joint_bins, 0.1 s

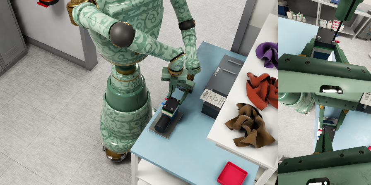R joints 111 0 -130 92 127 -60 137, 414 1 187, -1 0 -100, 68 73 -1, 3. L joints 10 24 -36 95 100 -36 117, 425 18 103, 42 -87 -26, -90 -43 0, 56. Torso joints 432. Base. Camera 1093 -662 1296, -52 36 -77, 56 83 1

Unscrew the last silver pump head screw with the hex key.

122 132 136 127 124 118 91 0 128 128 128 128 128 128 128 106 128 128 128 128
